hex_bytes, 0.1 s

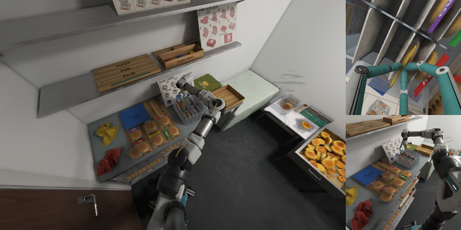R 102 919 782, -4 100 8, -91 0 -41, 4, tips 0 -8 200, 6 5 199, -7 6 199. Base. Head -68 56. Camera 1053, 0 84 55, 100 0 0

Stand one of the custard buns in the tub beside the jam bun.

80A8157E27FE8007F1FED800800800800800800800800800800800800800800
